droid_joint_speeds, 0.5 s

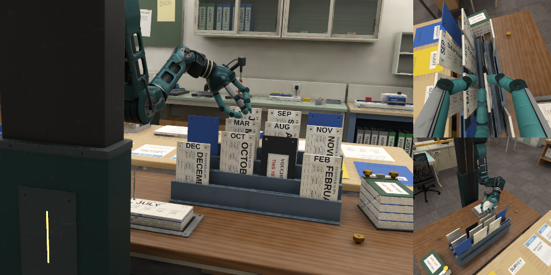R joints 12 11 113 -49 -67 -167, 469 -253 300, 4 -65 -76, -74 50 -46, 23, tips 0 -20 153, 17 10 153, -17 10 153. Torso joints 783. Base. Camera -815 -429 461, 96 21 -19, 23 -97 4

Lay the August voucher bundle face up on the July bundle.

[0.53, 0.59, -0.72, 0.32, 0.09, 0.39, 0.84, 0.000, 0.000, 0.000, 0.000, 0.000, 0.000, 0.000, 0.000, 0.000, 0.000, 0.000, 0.000, 0.000]
